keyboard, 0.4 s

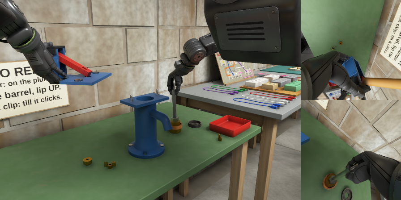R 99 233 947, 0 100 -1, -56 1 83, 5, tips 11 30 104, 21 51 105, 5 45 103, -8 35 47, -18 34 43. L -280 68 665, 15 7 99, -7 -99 9, 81, tips 13 10 103, 19 -95 102, 4 -94 105, -9 -96 100, -24 -82 89. Base. Camera 414, -1 27 96, 100 2 0

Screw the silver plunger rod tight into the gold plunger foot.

R> z2 thumb -7 -17 7 index 4 15 5 middle 0 3 2 ring 1 -1 0 L> x3
